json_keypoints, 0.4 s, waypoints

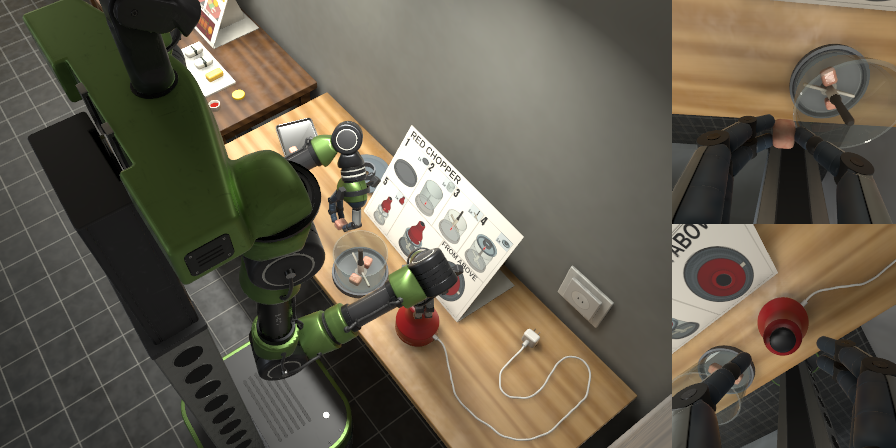R 385 -236 968, 0 0 -100, -50 -87 0, 71, tips 0 -45 146, 12 44 147, -12 44 147. L 367 50 949, -27 4 -96, -5 -100 -3, 19, tips 0 18 144, 12 -18 146, -12 -18 146. Base. Camera -108 -711 2217, 30 49 -82, 83 -56 -4
{"right": {"points": [385.3, -236.3, 1087.7, 408.0, -197.0, 967.6, 362.2, -276.0, 967.8], "thumb": [0.0, -44.9, 145.7], "index": [11.5, 43.5, 146.6], "middle": [-11.5, 43.5, 146.6]}, "left": {"points": [400.1, 44.9, 1063.8, 366.2, 30.5, 947.9, 368.0, 69.7, 949.2], "thumb": [0.0, 18.4, 144.5], "index": [11.5, -18.4, 146.4], "middle": [-11.5, -17.6, 146.2]}, "base": [0.0, 0.0, 0.000]}

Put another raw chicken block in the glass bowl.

{"right": {"points": [384.1, -236.9, 1087.7, 408.6, -196.9, 968.0, 361.7, -275.9, 967.3], "thumb": [0.0, -45.2, 145.7], "index": [11.5, 43.9, 146.2], "middle": [-11.5, 43.9, 146.2]}, "left": {"points": [380.6, -33.8, 1054.6, 338.0, -38.1, 941.8, 342.5, -13.8, 941.9], "thumb": [0.0, 8.7, 140.7], "index": [11.5, -9.9, 144.0], "middle": [-11.5, -9.8, 143.5]}, "base": [0.0, -0.2, 0.000]}
